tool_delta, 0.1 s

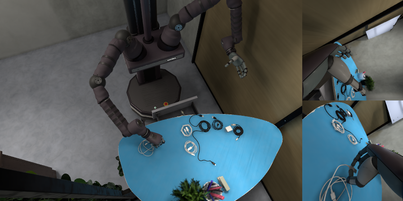R -38 1314 334, 4 97 -24, 98 -8 -16, 2, tips 16 28 122, 17 53 124, 7 38 66, -9 37 58, -23 36 52. L 488 1070 751, -41 -8 -91, -87 -27 42, 114, tips 15 24 137, 21 -109 141, 4 -109 141, -13 -110 136, -28 -111 118. Camera 2103, -5 89 45, 100 6 0

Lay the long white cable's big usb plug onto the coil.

R471479524501502538498t500510496i502488494m500500500r500500500 L500500500500500500500t500500500
